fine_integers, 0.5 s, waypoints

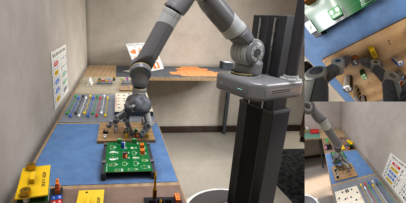R 570 -79 26, 3 -3 -100, 65 -76 4, 23, tips 0 -24 176, 30 124 157, 0 23 178, -30 125 157. Base. Camera 1043 994 518, -43 -85 -29, -90 44 3
56968,-7893,2581,29117,10723,217,2350,0,-2412,17633,3034,12440,15692,0,2267,17773,-3034,12472,15691,0,0,0

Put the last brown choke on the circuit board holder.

56971,-7872,2614,29099,10755,243,1287,0,-1726,17560,3034,12455,15677,0,1771,17773,-3034,12510,15716,5,0,3
